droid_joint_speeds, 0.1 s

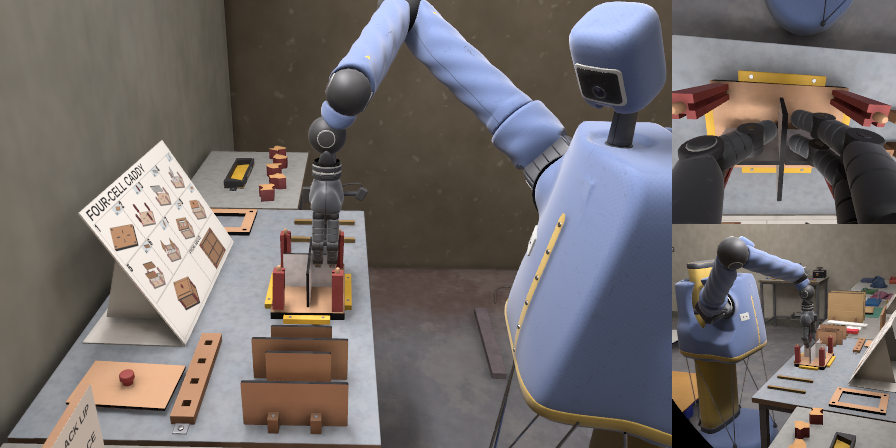R joints 131 33 -114 129 -64 25 88, 571 -86 95, 0 7 -100, -14 99 7, 13, tips 0 -19 176, 15 17 177, -15 16 178. Torso joints 458. Base. Camera 392 976 671, 13 -90 -42, -99 -15 1

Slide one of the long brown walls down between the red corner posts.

[0.03, 0.01, 0.02, -0.02, -0.02, 0.05, -0.02, 0.88, 0.000, 0.008, 0.010, 0.000, 0.000, 0.000, 0.000, 0.000, 0.000, 0.001, 0.000, 0.000, 0.00]
